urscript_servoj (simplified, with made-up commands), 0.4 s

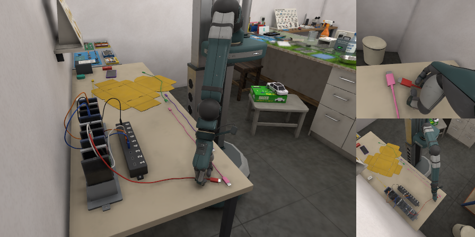R joints 39 72 75 -1 16, 595 -403 -4, 9 15 -99, 61 -79 -6, 7, tips 18 32 107, 18 64 107, 7 43 74. Torso joints 685. Base. Camera 1051 -694 556, -79 33 -51, 38 92 0
servoj([0.6809, 1.2494, 1.3068, -0.0170, 0.2845])
rq_move(236)
set_thumb([0.018, 0.032, 0.107])
set_index([0.018, 0.064, 0.107])
set_middle([0.007, 0.043, 0.074])
set_torso([0.685])
set_base([0.000, 0.000, 0.0000])

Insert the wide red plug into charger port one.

servoj([0.6727, 1.2646, 1.2679, 0.0223, 0.2104])
rq_move(253)
set_thumb([0.018, 0.037, 0.107])
set_index([0.018, 0.061, 0.108])
set_middle([0.007, 0.044, 0.074])
set_base([0.000, 0.000, 0.0002])
